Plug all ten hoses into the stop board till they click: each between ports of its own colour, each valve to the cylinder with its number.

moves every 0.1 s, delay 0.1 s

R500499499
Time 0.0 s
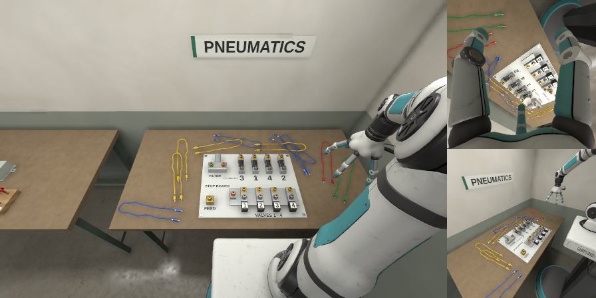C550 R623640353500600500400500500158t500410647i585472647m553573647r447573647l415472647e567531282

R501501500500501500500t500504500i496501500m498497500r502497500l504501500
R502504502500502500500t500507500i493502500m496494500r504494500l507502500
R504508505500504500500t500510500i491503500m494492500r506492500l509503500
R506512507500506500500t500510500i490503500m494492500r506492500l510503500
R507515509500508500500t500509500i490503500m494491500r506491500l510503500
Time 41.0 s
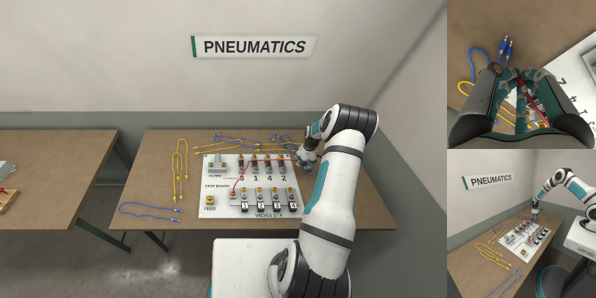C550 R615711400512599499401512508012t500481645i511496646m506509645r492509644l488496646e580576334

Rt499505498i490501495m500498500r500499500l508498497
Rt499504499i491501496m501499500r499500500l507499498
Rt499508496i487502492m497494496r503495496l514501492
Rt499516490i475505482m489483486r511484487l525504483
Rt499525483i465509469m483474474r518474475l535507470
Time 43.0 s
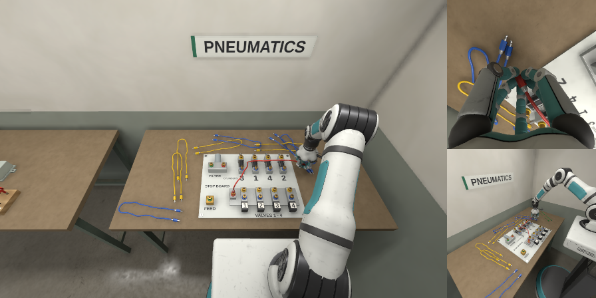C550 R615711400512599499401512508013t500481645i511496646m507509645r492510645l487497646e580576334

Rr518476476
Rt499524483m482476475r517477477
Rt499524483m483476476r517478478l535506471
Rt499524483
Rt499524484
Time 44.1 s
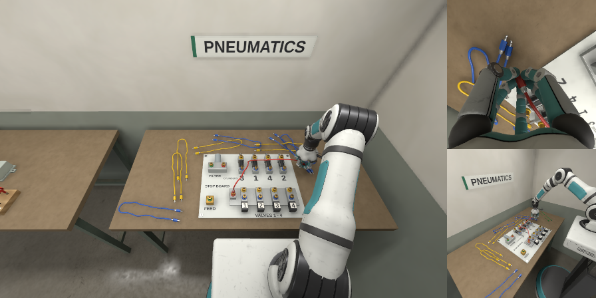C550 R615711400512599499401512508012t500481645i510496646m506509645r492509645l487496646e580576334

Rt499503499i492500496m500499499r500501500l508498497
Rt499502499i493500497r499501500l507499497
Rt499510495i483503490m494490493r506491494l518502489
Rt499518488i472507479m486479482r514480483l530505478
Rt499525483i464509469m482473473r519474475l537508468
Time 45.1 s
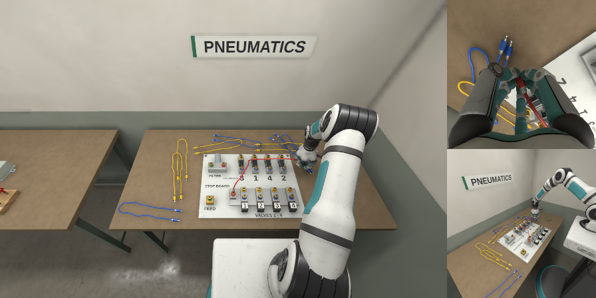C550 R615711400512599499401512508009t500482645i510496645m505507643r493508644l488497645e580576334

R499506499
R498512499t499524483r516478479
R498519499
R498522499
R497522499
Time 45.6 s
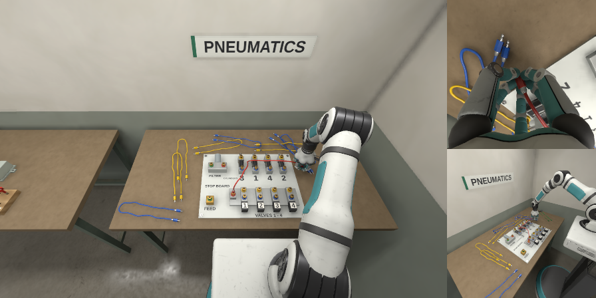C550 R614718400512599499401512508009t500482645i510496645m505507643r493508644l488497645e580580336

R497518498
R499512499t499523484i466509471m485478478r515479480l534506472
R500505500t499512493i482504488m492488491r508489492l518503489
R499501499t500499500i499500500m500499500r500499500l501500500
Ri501500500m500501500r500501500l499500500
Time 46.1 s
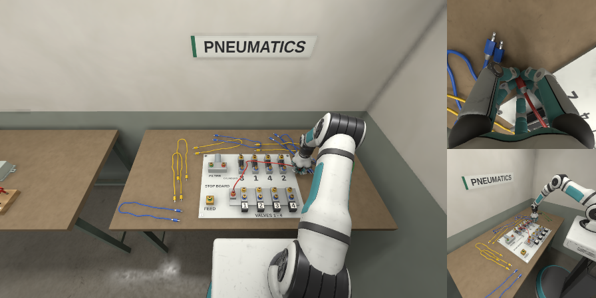C551 R613726400512599499401512508010t500482645i510496646m506507644r493508644l487496646e581587338

Rm500500499r500500499
Rt500500499i500500499m500500499r500500499l500500499
Rt500499499i500500499m500500499r500500499l500499499
Rt500495500i505498500m503504500r497504500l495498500
Rt500489501i514496500m509513501r492512501l487495500
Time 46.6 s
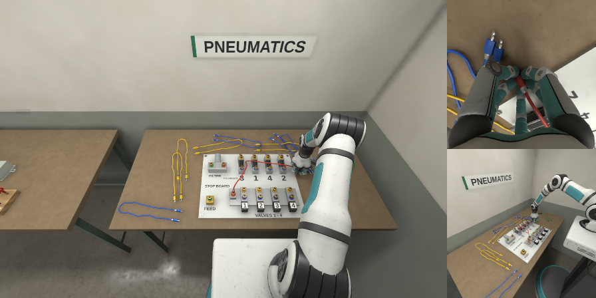C550 R613726400512599499401512508015t500479645i512495646m507509644r491510644l485496646e581587338

Rt500483501i520494500m514519501r489517501l484494500
Rt500488501i516495501m510514502r492513502l488495501
Rt500495501i509497501
R499500498t500501501m504508504r497505502
Rt500503500m505509504r497505502
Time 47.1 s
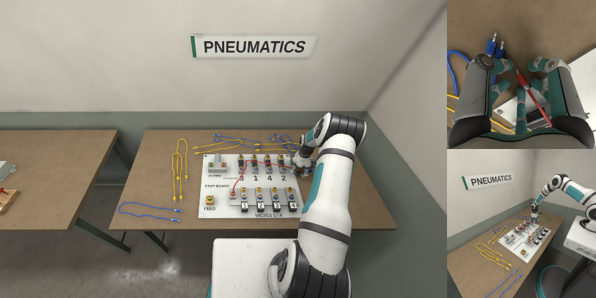C550 R614725400512599499401512508046t500464647i531490646m517521644r483523645l470490646e581586338

Rt500503500m505510504r497506502
Rm505510504r497506502
Rm506511504r497506502
Rm506512504r497506502
R497496498m506513504r496506502
R497487498m507513504
R496471499m506514503
R497456500m502505501r501500500
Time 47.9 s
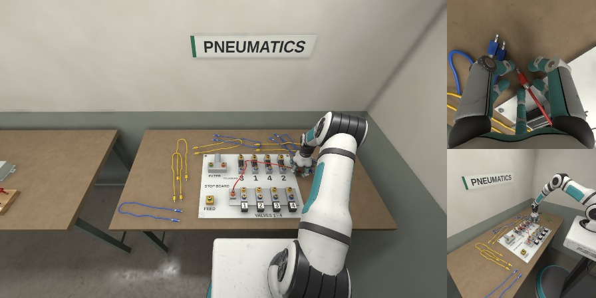C551 R613723400512599499401512508053t500467646i531490646m521529648r479528647l469490647e580584337

R497448501t500504500i497501500m495492498r504495499l503501500
R497447503500501500500t500505500i496502500m492487498r504494499l505502500
R494468508t500505500i495502500m492487498r504494499
R489500512t500505500i495502500m496493499r504495500l505502500
R490519512t500504500i495501500m497495499r503495500l504501500
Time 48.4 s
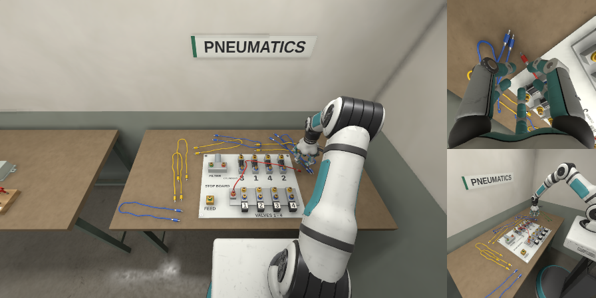C550 R612699403512599499401512509043t500471647i528491647m517524647r482525647l473491647e577569332

R495520506t500501499i499500499m499498499r501499499l501500499
R499513501t500508497i489504495m492489495r507490495l512504495
Rt500501500i499501500m500499500r501498500l501500500
Rt500506498i492503497m495493497r506492497l508503497
Rt500511495i485505492m491488492r510487492l515505492
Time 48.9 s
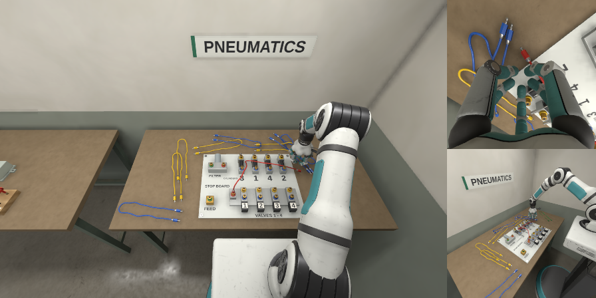C551 R609707406512599499401512509025t500479645i519494644m511516644r488517644l481494644e576576335

Rt500497502i503499502m503504502r498503502l496499502
Rt500494503r495507504
Rm507510505
Rr497504502
hold
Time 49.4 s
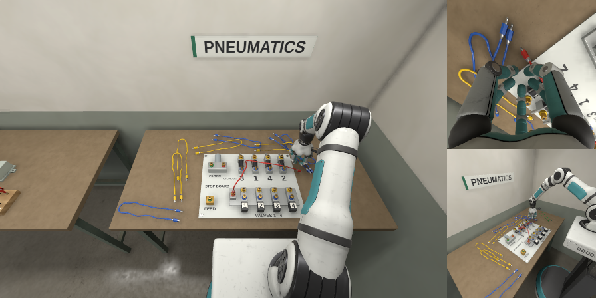C550 R609707406512599499401512509030t500477646i521493646m513518646r487518646l479493646e576576335

R501503497
R503509494
R506515491
R508519489500499500500
R507523489
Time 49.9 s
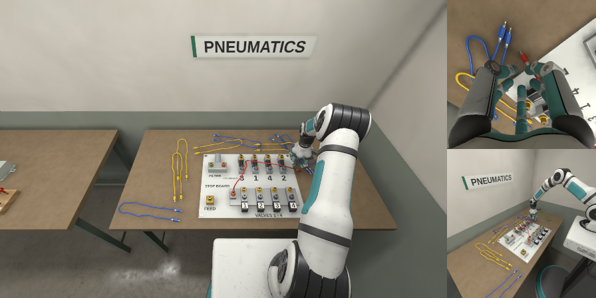C550 R610711404512599499401512509032t500476647i523493647m514520646r486519647l477493647e578578336

R505524492
R503520495
R501514498
R500509499
R500505499
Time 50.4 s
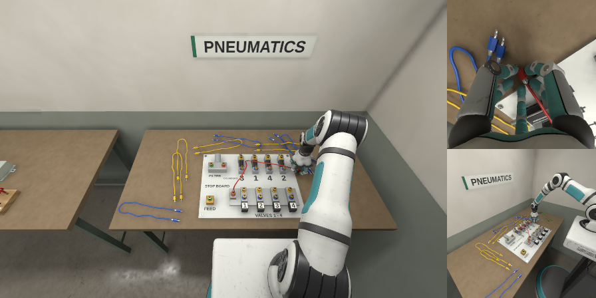C550 R613723400512599499401512508032t500476647i523493647m514520646r486519647l477493647e580584338

R500504499
hold
R499502499
Ri499500500m501502501r500499500l501500500
Rt500504500i496501500m499500502r503497500l504501500
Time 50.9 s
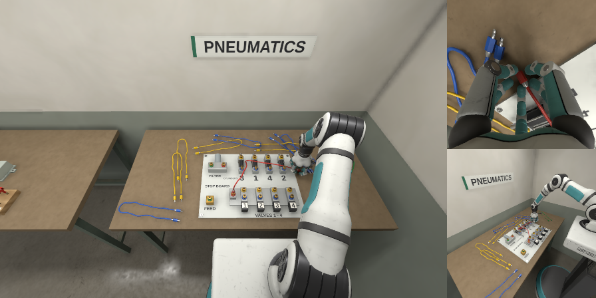C550 R613725401512599499401512508031t500476647i523493647m513518645r486519647l477493647e580586338

Rt500505500i495502500m499499502r503496500l505502500
Rt500505500i495502500m498499502r503496500l505502500
Rt500501500i495502500m497497501r503495500l505502500
R500499499t500499500i495502500m497497500r503496500l505502500
Ri494502500m499500500r504495500l506502500
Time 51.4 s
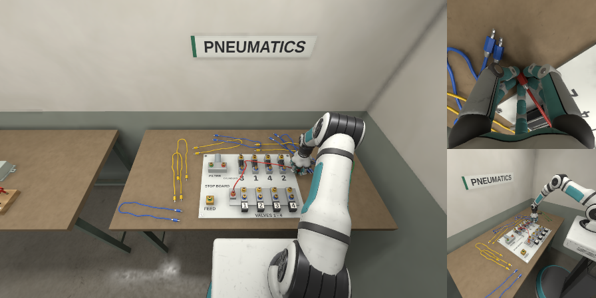C550 R613725401512599499401512508023t500480647i518495647m512515647r489515647l482494647e580586338

Ri494502499r501500499l506502499
Ri498500500l506502500
Rt500502499i497501498m498498499r503497498l502500499
Rt500505498i492502496m495494497r506493496l506502496
Rt500508496i488503493m493490494r509489494l510503493
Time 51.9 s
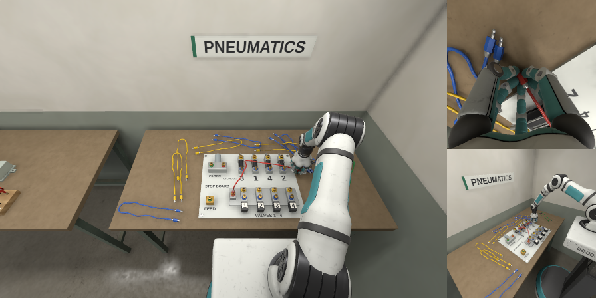C550 R613725401512599499401512508022t500479647i514496648m511515647r490514647l487496648e580586338

Ri487504493m493491494r508489494l511503493
R500497499r508491494
R500494499m493493495
R500492499
R500492499t500507497
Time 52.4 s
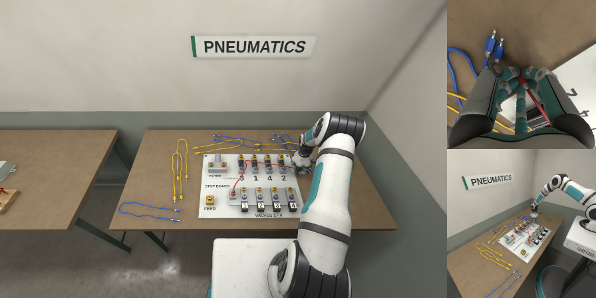C550 R613724401512599499401512508017t500481646i513496647m510513646r491510646l488497646e580586338

R500491499
R500491499i487503493l511502494
R500494499m493492495r509491494
hold
hold
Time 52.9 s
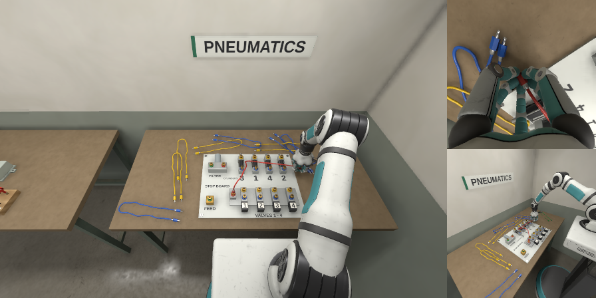C550 R613721401512599499401512508017t500481646i513496647m510513646r491510646l488497646e580583337

R499498499t500510495i483504490m490490493r511488491l515503492
R499496499t500518489i472508480m484481483r517479481l525506482
R500495499t500526482i463511467m478473472r523472469l535509470
R500494499r523472469
R500491499t500520486i464511467m481476476l536509468
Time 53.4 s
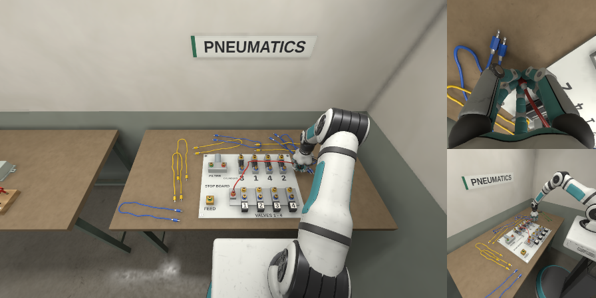C550 R613719400512599499401512508009t500486643i511497646m508509644r492508645l488497646e580582337

R500488499t500519487m481477477r523473470l535508470
R500485499
R500484499i465510468
R500485500
R500489499
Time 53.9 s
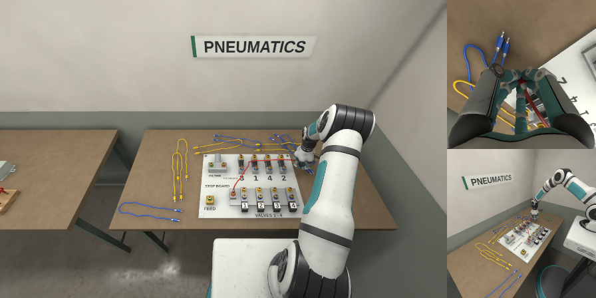C550 R613712401512599499401512508009t500486643i511497646m507509644r492508645l488497646e579577335

R500493499
hold
Rt500519488i464510468m481478478r524473469l535507470
hold
hold
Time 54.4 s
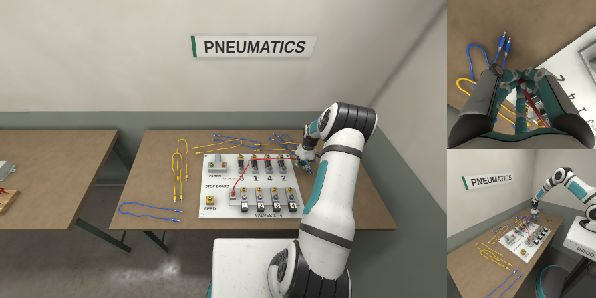C550 R613710401512599499401512508009t500486643i511497646m507509644r492508645l488497646e579575334

hold
R498489499
R496477499t499527478i456513450m476470464r528466452l545510450
R493462499t499529476i455513446m475469460r529464448l546511446
R491450499i455514445m475469460l546511445
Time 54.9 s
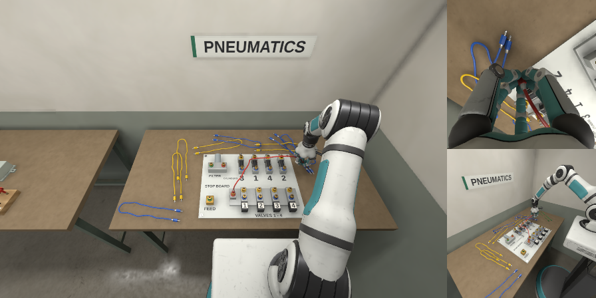C551 R611704400512599499401512508008t500486643i511497646m507508643r493508645l489497646e578572333

R490443500t499529476m475469461l546510446
R490443499i455513446m475470462l546510448
R490443499
R489443500
R485444500
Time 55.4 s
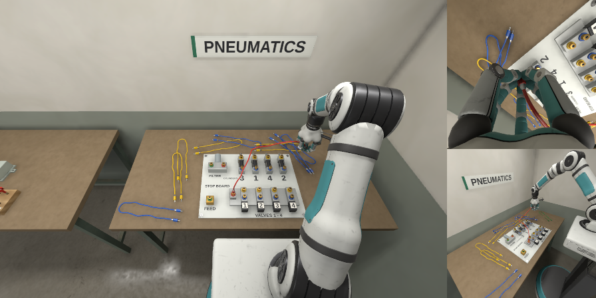C550 R605670401513599499401513508007t500486643i510497645m506508643r493508645l488497646e570552320

R478447499
R466456500t499529477m476470463r527464448l546510447
R456467500
R448481500499499501500
R444491501498498502500
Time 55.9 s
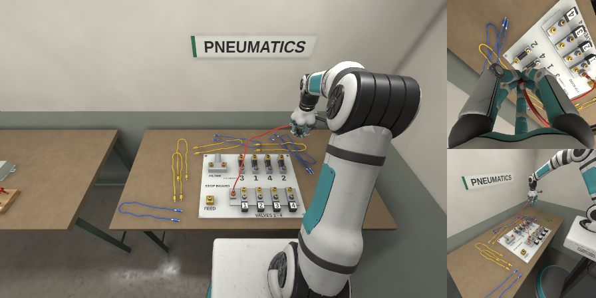C550 R588649401513599499401513508007t500486643i510497645m506508643r493508645l488497646e562544312

R444497501497496504500
R444499501496493506500t499529477i455513445m476470464r527464447l546509446
R444499500495491507500
R443499501495490508500
R444500501495489510500t499529477m477471465
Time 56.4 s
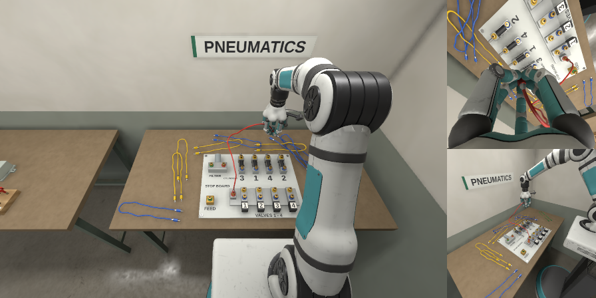C550 R556648402505600493400504495007t500486643i510497645m506508643r493508645l488497646e552544313

R444500501495488511500
R444500501494488511500
R445503500494487511500
R448512501495487512500t499529477m477471467
R452522501496487513500t499529477l547510445
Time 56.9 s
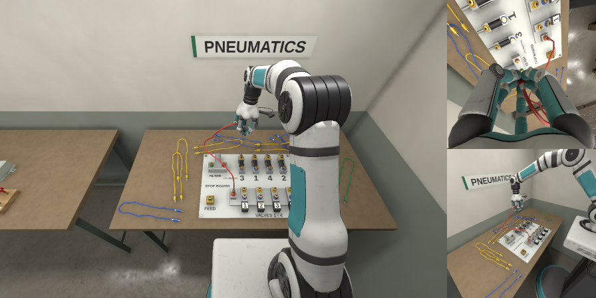C550 R524649402489598481405484472007t500486643i510497645m506508643r493508645l488497646e544549319

R463535500497488513500t499529477
R475546500497489513500t499529477
R486554500497489513500t499529477r527464446
R493557500498490512500t499529477i455513444
R496556500499491510500t498529477m477472467l547509444
